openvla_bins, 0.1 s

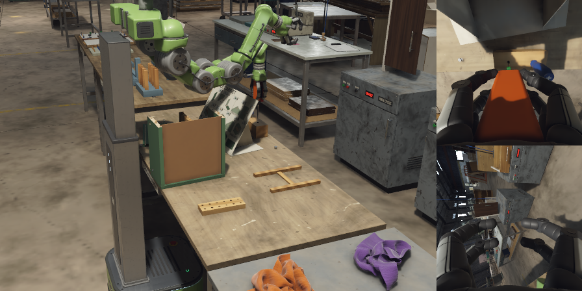R 381 -537 2385, 70 21 68, -34 94 6, 36, tips 19 -26 130, 18 26 130, -18 26 130, -18 -26 130. L 214 -261 2623, 1 92 39, -31 -37 88, 35, tips 20 24 145, 18 -27 146, -18 -24 145, -18 26 146. Base. Camera 988, 0 -92 -39

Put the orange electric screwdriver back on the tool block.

128 128 128 128 128 128 73 128 128 128 128 128 128 128 128 128 128 128 128 129 133 130 128 128 128 41 128 128 128 128 128 127 128 128 127 128 128 128 128 128 128
